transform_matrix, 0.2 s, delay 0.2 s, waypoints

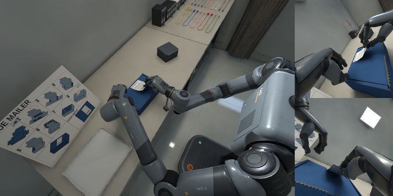R 609 1 922, 79 -1 -62, 60 -19 78, 0, tips 16 39 123, 24 50 125, 6 53 123, -13 48 120. L 679 119 925, 21 -34 -92, -50 77 -40, 21, tips 17 -28 123, 25 -66 125, 6 -65 125, -14 -66 121. Base. Camera 320 418 1565, 31 -45 -84, -85 -52 -4
right matrix: 0.130 0.602 0.788 0.609 0.981 -0.193 -0.015 0.001 0.143 0.775 -0.616 0.922; gripper: 0.000; thumb: 0.016 0.039 0.123; index: 0.024 0.050 0.125; middle: 0.006 0.053 0.123; ring: -0.013 0.048 0.120
left matrix: -0.839 -0.501 0.212 0.679 -0.544 0.768 -0.338 0.119 0.006 -0.399 -0.917 0.925; gripper: 0.021; thumb: 0.017 -0.028 0.123; index: 0.025 -0.066 0.125; middle: 0.006 -0.065 0.125; ring: -0.014 -0.066 0.121
base: 0.000 0.000 0.000

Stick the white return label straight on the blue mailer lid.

right matrix: 0.130 0.603 0.787 0.596 0.982 -0.191 -0.015 0.001 0.141 0.775 -0.616 0.898; thumb: 0.020 0.052 0.118; index: 0.023 0.042 0.121; middle: 0.006 0.050 0.122; ring: -0.013 0.047 0.120
left matrix: -0.839 -0.501 0.212 0.679 -0.544 0.768 -0.338 0.119 0.007 -0.398 -0.917 0.925; ring: -0.014 -0.065 0.121
